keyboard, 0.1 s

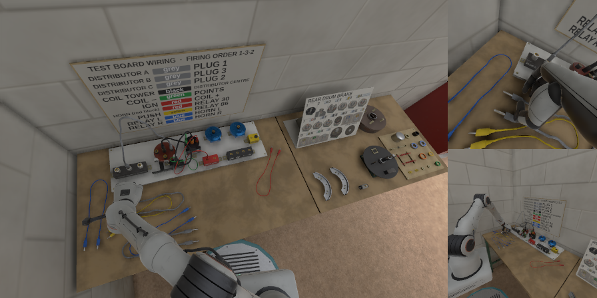R -345 982 177, -16 98 -14, -20 11 97, 12, tips 24 43 154, 25 90 156, 9 62 105, -14 57 94, -30 56 84. Base. Camera 989, 10 89 44, 99 -11 0

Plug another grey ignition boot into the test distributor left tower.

> f3
